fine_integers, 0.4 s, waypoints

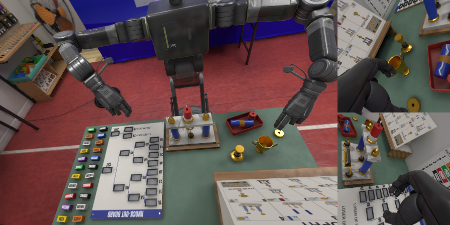R 421 -268 1133, 0 0 -100, 64 77 1, 38, tips 15 20 124, 23 73 125, 6 73 125, -10 40 66, -21 39 59. L 458 400 996, 0 -1 -100, -71 71 -1, 76, tips 15 -1 124, 24 -92 125, 7 -93 125, -10 -40 66, -22 -39 59. Base. Camera 831 22 1641, -59 -15 -80, 0 98 -18
42114,-26821,113258,10757,29493,85,3788,1493,2032,12390,2338,7323,12500,646,7318,12498,-995,4015,6566,-2096,3918,5943,45759,40048,99624,12005,-29001,128,7645,1493,-96,12422,2361,-9220,12530,668,-9263,12530,-1023,-4032,6575,-2155,-3882,5950,0,0,0

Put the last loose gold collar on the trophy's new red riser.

42127,-26841,113268,10760,29495,88,3756,1479,2044,12389,2336,7328,12498,604,7270,12493,-1002,4004,6554,-2135,3919,5881,45777,42519,92547,12019,-29027,70,7649,1499,-105,12425,2356,-9260,12520,664,-9282,12531,-1030,-4031,6572,-2080,-3895,5893,1,1,0
